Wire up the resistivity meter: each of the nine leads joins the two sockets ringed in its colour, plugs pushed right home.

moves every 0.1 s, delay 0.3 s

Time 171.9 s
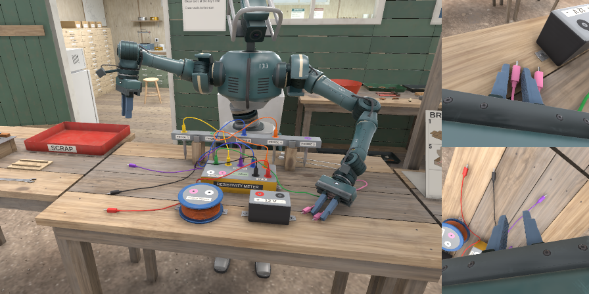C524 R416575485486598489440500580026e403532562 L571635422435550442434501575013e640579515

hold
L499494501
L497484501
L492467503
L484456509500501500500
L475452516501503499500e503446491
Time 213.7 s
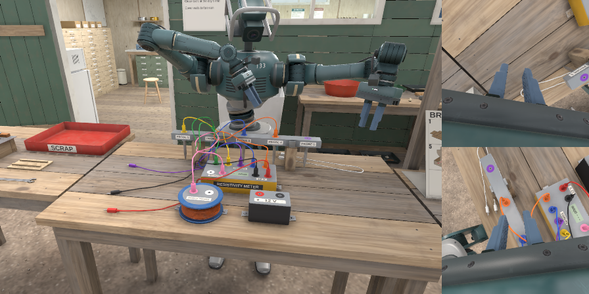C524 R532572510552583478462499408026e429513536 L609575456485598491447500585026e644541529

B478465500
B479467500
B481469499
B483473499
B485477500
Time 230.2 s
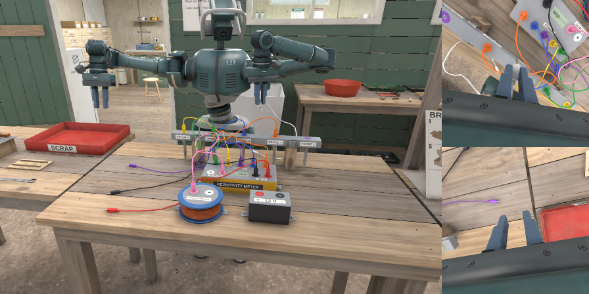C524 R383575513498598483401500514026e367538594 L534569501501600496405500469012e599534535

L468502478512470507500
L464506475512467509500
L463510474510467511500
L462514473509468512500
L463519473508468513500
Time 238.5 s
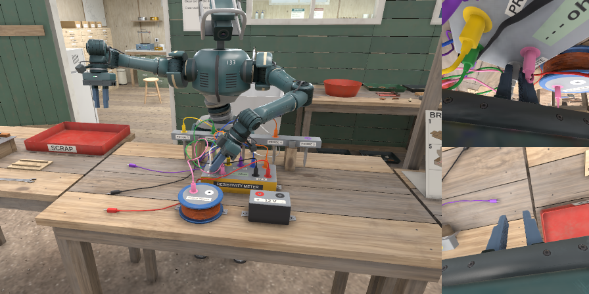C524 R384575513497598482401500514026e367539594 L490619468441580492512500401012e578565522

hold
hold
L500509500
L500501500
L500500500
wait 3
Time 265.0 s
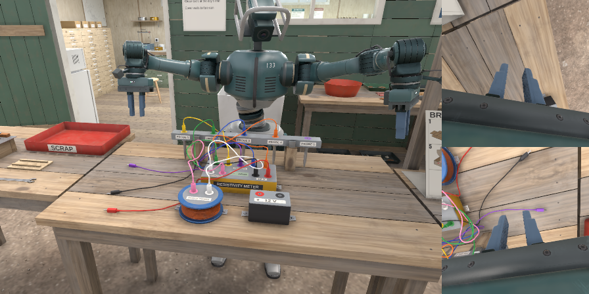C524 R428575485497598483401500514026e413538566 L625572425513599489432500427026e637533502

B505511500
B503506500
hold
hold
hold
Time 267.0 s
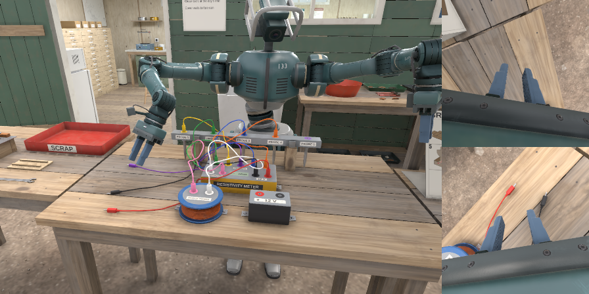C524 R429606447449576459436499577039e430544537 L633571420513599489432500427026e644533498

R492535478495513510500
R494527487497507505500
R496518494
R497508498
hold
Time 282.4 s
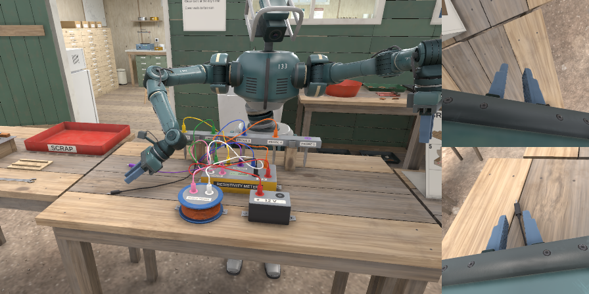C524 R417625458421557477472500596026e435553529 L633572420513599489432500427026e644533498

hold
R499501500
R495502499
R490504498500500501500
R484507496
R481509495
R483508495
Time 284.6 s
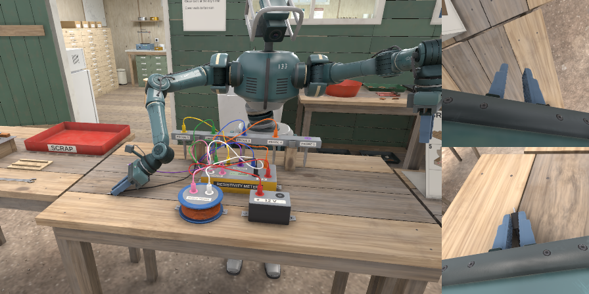C524 R406634455421556476472500596012e436559528 L633572420513599489432500427026e644533498

R507485501
R516470499500497499500e494479505
R524459499501493498500e491470512
R529453499502486495500e484470523
R532455499504478492500e478480534
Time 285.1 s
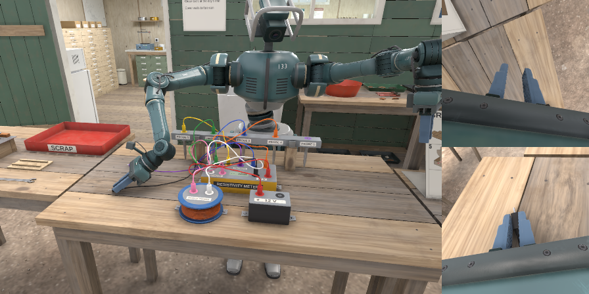C524 R410628455422557475470500595012e435555529 L633572420513599489432500427026e644532498

R535456499505473490500e478484538
R536459499507470490500
R536462500508469491500
R535464502509468491500
R534465503510467492500
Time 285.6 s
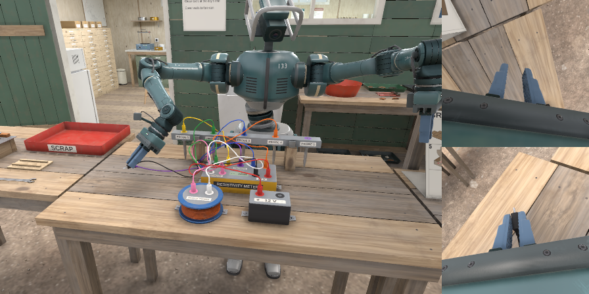C524 R427604455445569453435499576012e425543545 L633571420513599489432500427026e644533498

R534467504511467493500
R535470505512466495500
R535472506513466497500e504486498
R536474506514466499500
R536476506514466500500
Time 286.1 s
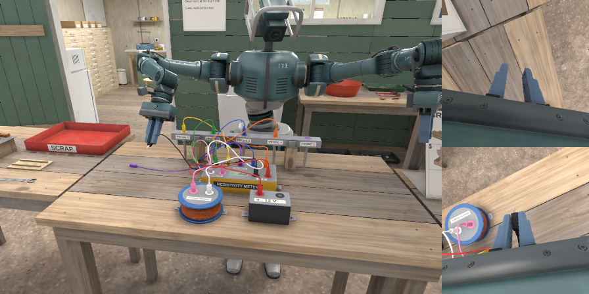C524 R446586458486584448403500525012e422538555 L633572420513599489432500427026e644533498

R537481505514465502500
R538485505513465503500
R539487504512465505500
R538488503512465507500
R537491501511466509500e530485467
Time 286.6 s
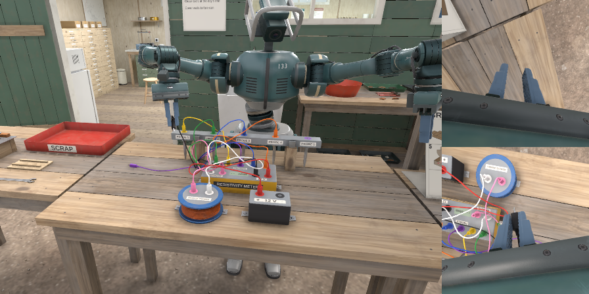C524 R466574461511595472407500462012e428531545 L633572420513599489432500427026e644533498

R537492500510466509500e534484468
R536493498508466510500e537484470
R536495495506465512500e540487471
R535497491504465513500e541491472
R534500488503467512500e541495474
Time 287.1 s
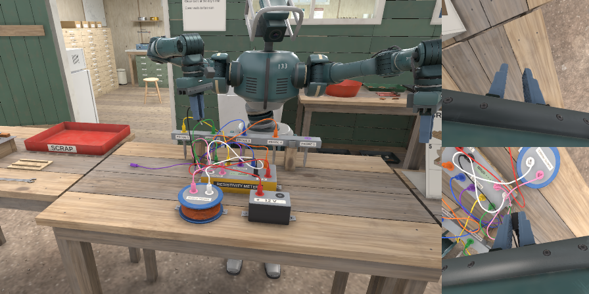C524 R486569461505600497449500414012e445523528 L633572420513599489432500427026e644533498

R530504487502470511500e538498479
R525506488501475510500
R517505490500482507500
R510503493499489504500
R504502497499495501500
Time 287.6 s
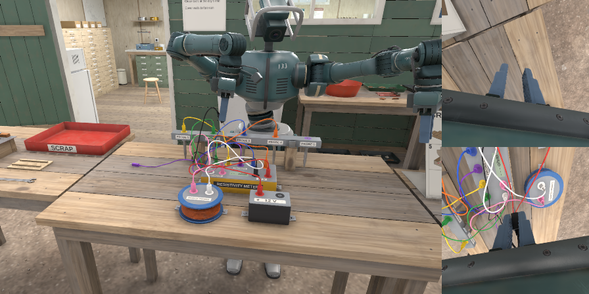C524 R503570456483599500504501400012e466520515 L633572420513599489432500427026e644533498

hold
R500500500500500500500
hold
hold
R503502497500496502500
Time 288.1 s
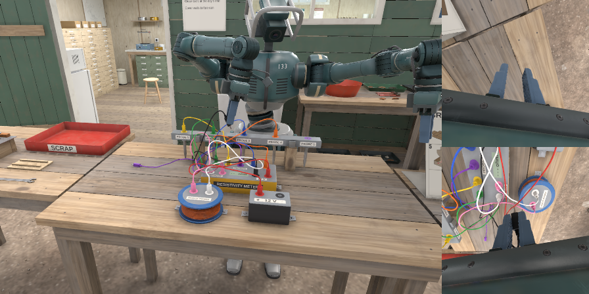C524 R506570454480598497514500401012e469521514 L633572420513599489432500427026e644533498

R508504494499491503500
R517508488498483506500
R524512483497476509500
R530517479495472511500
R532519477494471510500
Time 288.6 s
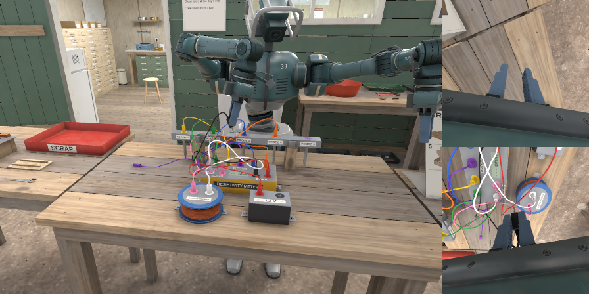C524 R509572451475597493527500404012e473521512 L633572420513599489432500427026e644533498

R533521476493470509500
R535523475492471508500
R537525475491472507500
R538526475491474506500
R537531476493478504500
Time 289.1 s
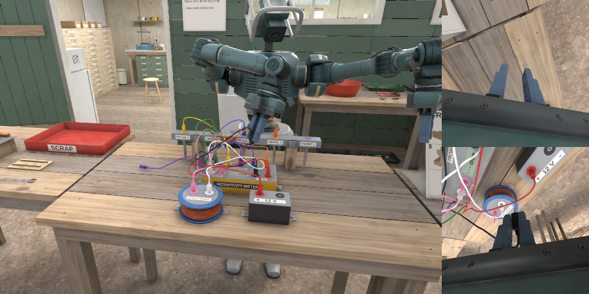C524 R527583439468589467573500432012e488527507 L633572420513599489432500427026e644533498

R533537480494484502500
R520540488496491501500
R508539495
R501530499
R500518500
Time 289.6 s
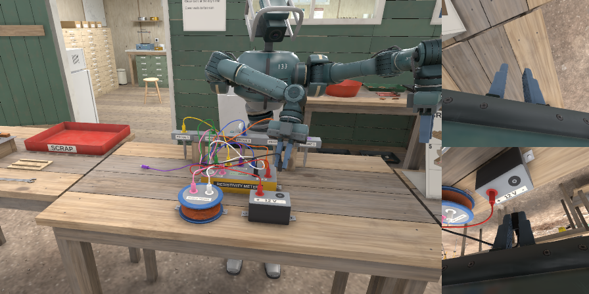C524 R544600428477582447592501461012e500538503 L633572420513599489432500427026e644533498

R500508501
hold
R499500500
hold
hold
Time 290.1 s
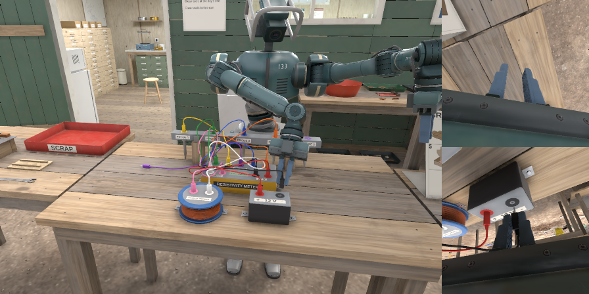C524 R545610428477582447592500461012e501543503 L633572420513599489432500427026e644533498

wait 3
R499502499
R498504499
R498505498
R499505499
R500506499
R500506500
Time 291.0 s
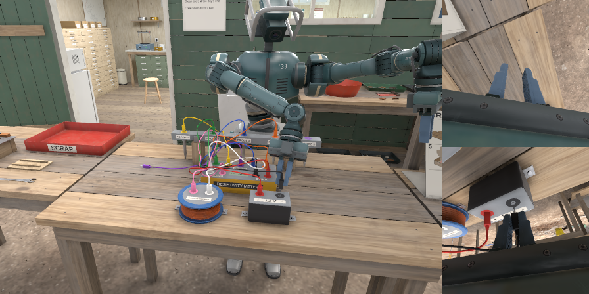C524 R544611428477582447592500461012e501544503 L633572420513599489432500427026e644533498

R500505500
R500505500
R500506500
R500507500
R500508500
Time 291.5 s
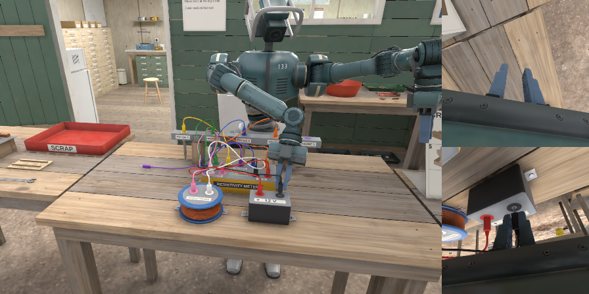C524 R544613427477582447592500461012e501546502 L633572420513599489432500427026e644533498

R500508500
R500509500
R500511500
R499512500
R499513500
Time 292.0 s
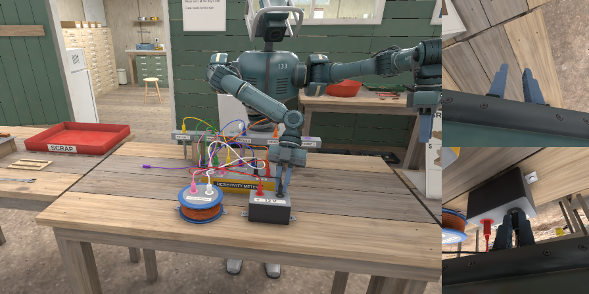C524 R544615427477581446592500461012e501547502 L633571420513599489432500427026e644533498

R499513500
hold
hold
R499506500
R499501500
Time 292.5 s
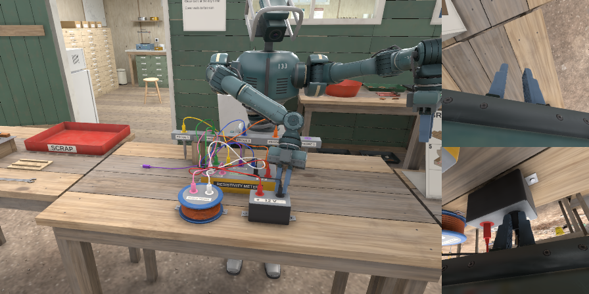C524 R544616427477580445592500461012e502548502 L633571420513599488432500427026e644533498

R499500500
hold
hold
R500499500
R500499500501500500514
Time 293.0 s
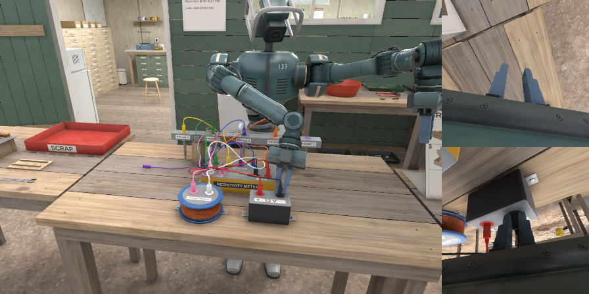C524 R544616427477581447592500461012e501548502 L633572420513599489432500427026e644533498

hold
hold
hold
hold
hold
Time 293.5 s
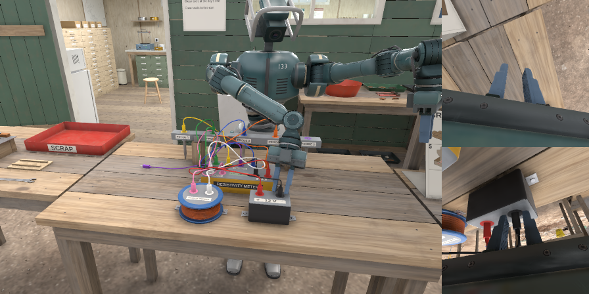C524 R544616427477582447592500461026e501548502 L633572420513599489432500427026e644533498

R502495505
R505487511e497484502
R508472519
R509460525500502500500
R501453526503509499500
R489451524506518497500
R478455522508526495500
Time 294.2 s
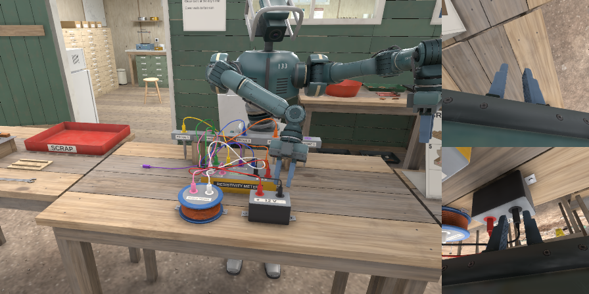C524 R546608433477582447592500461026e499538504 L633572420513599489432500427026e644533498

R472461521509531494500
R470467521508534492500
R469471521508536491500
R468477520507536490500
R468482519505537489500
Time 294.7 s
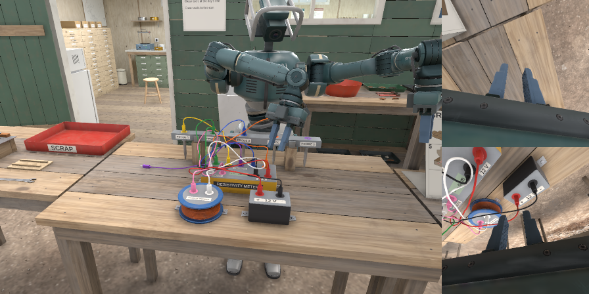C524 R538584446467589469568500427026e494526507 L633572420513599489432500427026e644533498

R468488519503536488500
R468491518502536488500
R469494517501537488500e459495514
R470495515499537488500
R470496513496537488500
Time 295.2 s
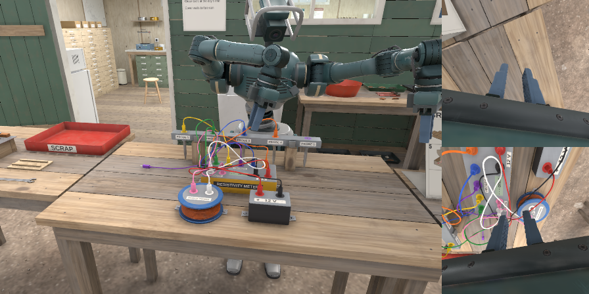C524 R521574457477597497508499400026e476523510 L633572420513599489432500427026e644533498

R470496512495537489500
R470496511494537490500
R471497510492537491500
R470497510490537492500
R469497510490537493500
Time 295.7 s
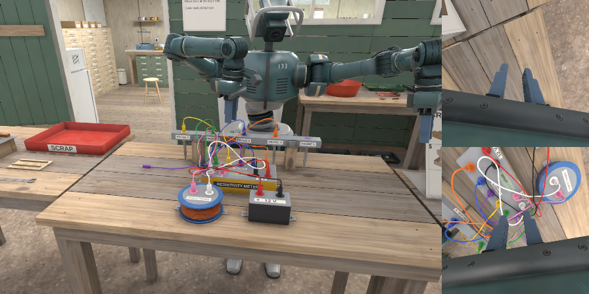C524 R504572464499600500442500418026e452522522 L633572420513599489432500427026e644533498

R468497509489537495500e470499536
R468498509488537496500e475498536
R468500510488537498500
R466502512488537500500
R465505513488537502500
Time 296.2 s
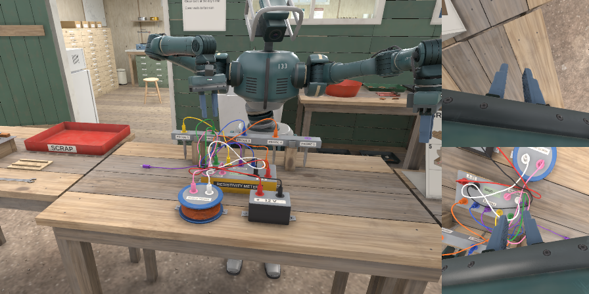C524 R487570469506597477404499474026e434522541 L633572420513599489432500427026e644533498

R465508514488537503500
R466511514489537505500
R466514516490537507500e497500507
R466516518491537508500e501498501
R467518519491537509500e503499494
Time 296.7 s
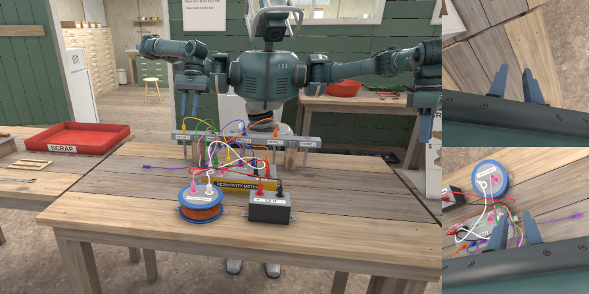C524 R469572476481589458409500541026e427524554 L633572420513599489432500427026e644533498

R467521520493537510500e505500487
R467524521494536511500e507502482
R469528522496536512500
R472532523498535512500
R475537523499534512500
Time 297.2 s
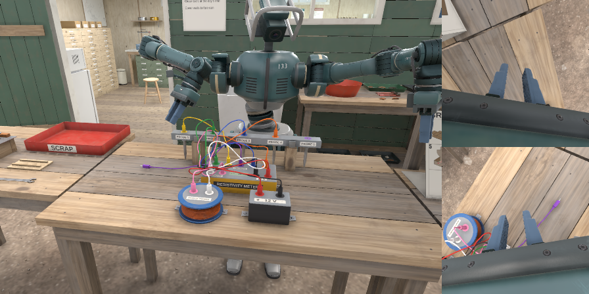C524 R450582486442576471455500589026e428525550 L633571420513599489432500427026e644533498

R478542522500532511500
R481548520501525509500e509524474
R484552517501518506500e507526479
R488550511500509503500e501530488
R491544506500503501500e497532495
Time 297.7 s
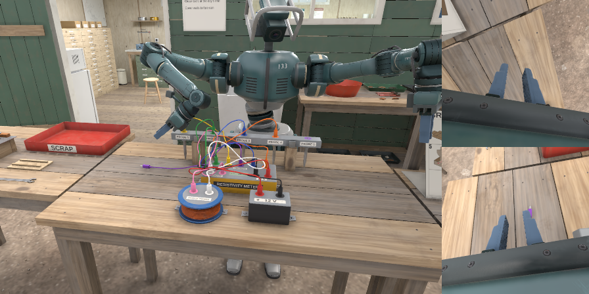C524 R436602497421561512515500599026e433534536 L633572420513599489432500427026e644533498

R495532503e496528499
R498519501e495521503
R500508500
hold
R500500499
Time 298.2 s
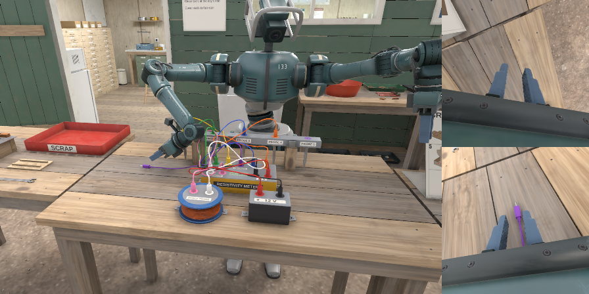C524 R431624501421557523527500596026e432549532 L633571420513599489432500427026e644533498

hold
R500500500
hold
R497501502
R492504504
R486507505500499500500
R482509505500498500500e489510515
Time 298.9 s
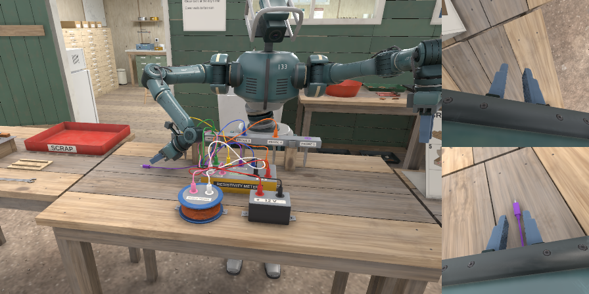C524 R431626501421557522527500596026e432550533 L633572420513599489432500427026e644533498

R483509505e488513516
R486508505e492509513
R491508502e497507506
R495509501e498509504
R498508500
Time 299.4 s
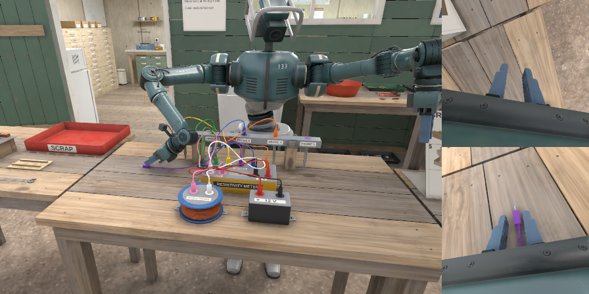C524 R423630504421557521525500597026e427554539 L633571420513599489432500427026e644533498

R498508501
hold
R500502500
R501500500500500500474
hold
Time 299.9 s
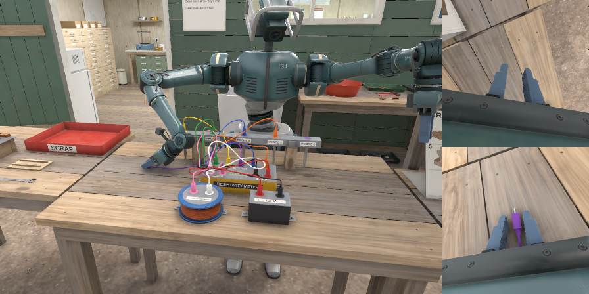C524 R421634505421557521525500597026e427557540 L633572420513599489432500427026e644533498

hold
hold
hold
hold
R502493498
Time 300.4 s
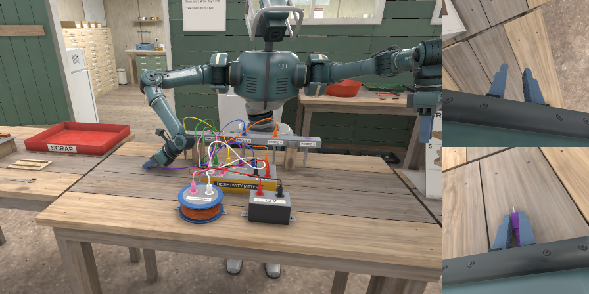C524 R421634505421557521525500597012e427557540 L633572420513599489432500427026e644533498

R505484497
R512470494500499499500
R517459491499498498500
R523452488499495495500
R526450487499492493500e498476506
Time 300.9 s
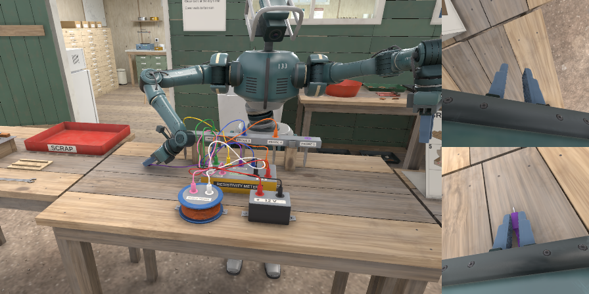C524 R424627503421558520525500597012e427554540 L633572420513599489432500427026e644533498

R529450486498489490500e499475507
R531452486498488489500e499478507
R533454487499487488500e502474505
R534455487500486486500e505468505
R536456487501485485500e507466505
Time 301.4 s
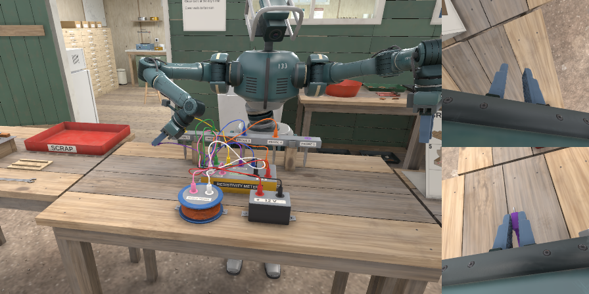C524 R438601496428569506509500600012e426542544 L633572420513599489432500427026e644533498

R538457487502484485500e507472503
R541459487502483484500e508479500
R543463488503483484500
R547468488505483484500
R552474488506482484500
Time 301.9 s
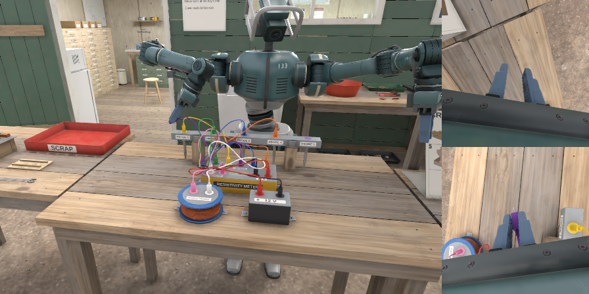C524 R459577490451586490479500598012e429527546 L633572420513599489432500427026e644533498

R555479491507482484500
R557483496508482484500
R558487500509482484500e520492480
R558489502509482485500
R552492503509484488500
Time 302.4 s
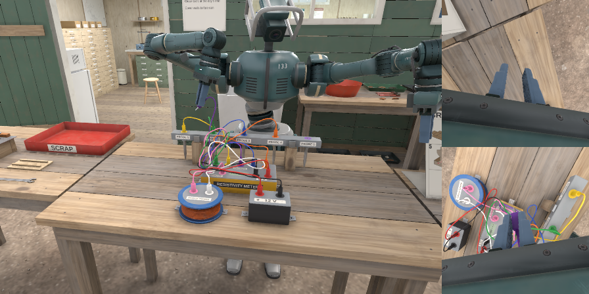C524 R487564485482598490448499585012e438521537 L633572420513599489432500427026e644533498

R544497503509486490500
R531500503506491493500
R518501503504495496500
R508500502502497498500
hold
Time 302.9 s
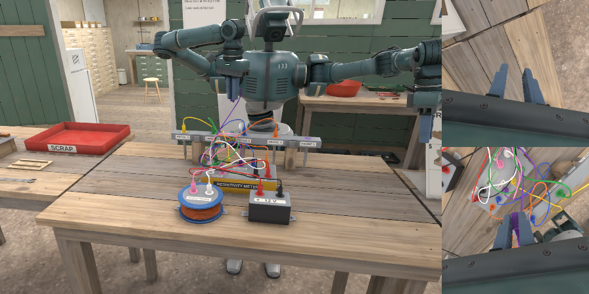C524 R512560487503600504427500568012e449520526 L633572420513599489432500427026e644533498

hold
hold
hold
hold
hold
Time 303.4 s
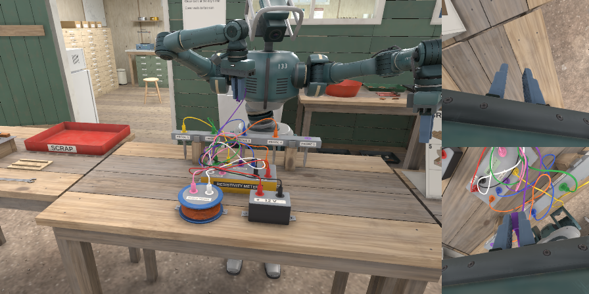C524 R515560488505600506425500566012e450520525 L633572420513599489432500427026e644533498

R508501501501498498500
R518502503504495496500
R534505508508490494500
R548507512511486492500
R557510515513483492500
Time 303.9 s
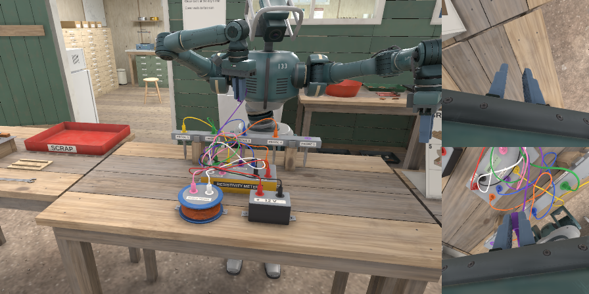C524 R518561488507599508423500563012e451521523 L633572420513599489432500427026e644533498

R559513517514483492500
R559516518514484492500
R557517517513485493500
R551516515511487495500
R542515512509490497500
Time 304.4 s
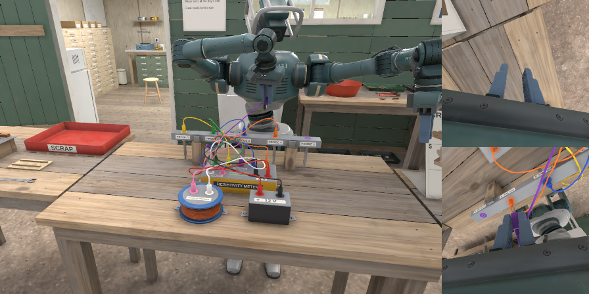C524 R547567496514593535408499538012e472528510 L633572420513599489432500427026e644533498

R529512508506493498500
R517508505504496499500
R507504502
R502501501500500499500
hold
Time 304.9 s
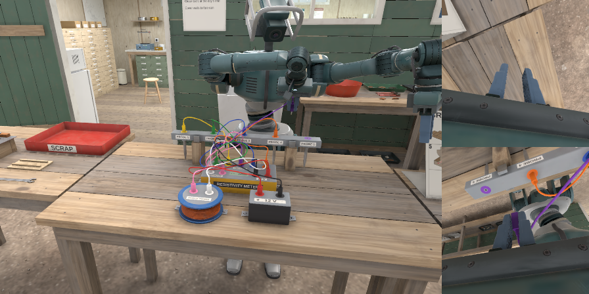C524 R567574502511585551402500522012e491536504 L633572420513599489432500427026e644533498

hold
hold
hold
hold
R505503501501499500500
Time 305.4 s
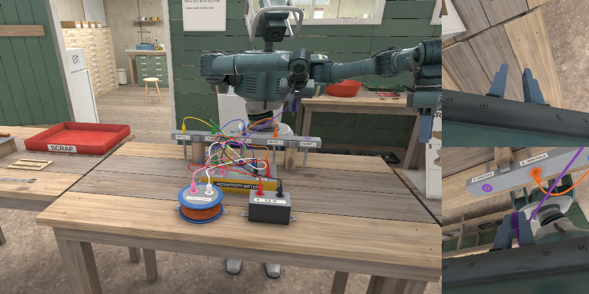C524 R567575502512585551402500522012e491536504 L633572420513599489432500427026e644533498

R511506502502497500500
R522510504504496500500
R530515505505495500500
R533521504504496499500
R530526503502498499500
R519529501
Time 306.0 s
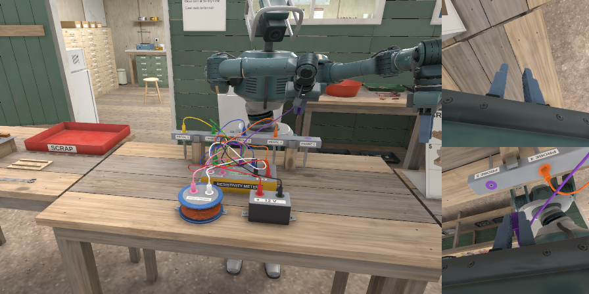C524 R576579504509582556401499516012e502540503 L633572420513599489432500427026e644533498

R507530500
R500523500
R499514500
R500507500
hold
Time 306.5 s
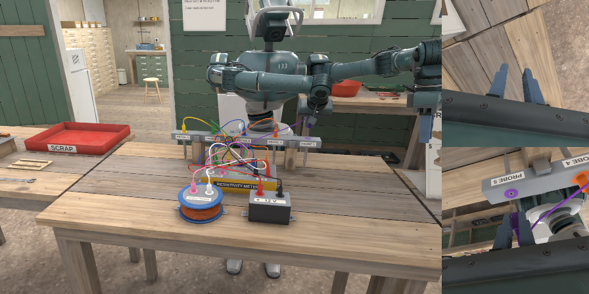C524 R584593505508581558401500514012e510548504 L633572420513599489432500427026e644533498

hold
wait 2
R500502501
R501505501
R501506501
R501506501
